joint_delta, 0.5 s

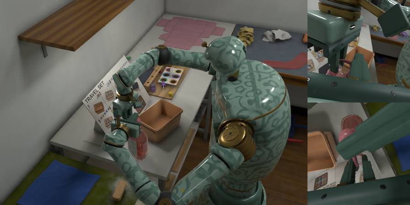R joints 109 7 -85 77 136 -119 144, 526 13 986, -1 1 -100, 54 84 0, 16. L joints 69 40 -52 99 -65 73 96, 484 43 1033, -21 -96 -18, -98 22 1, 0. Torso joints 241. Base. Camera 276 1003 1898, 10 -77 -63, -99 -12 -2

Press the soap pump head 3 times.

R499499500498501500499484 L481499494491499500473500 B500500500
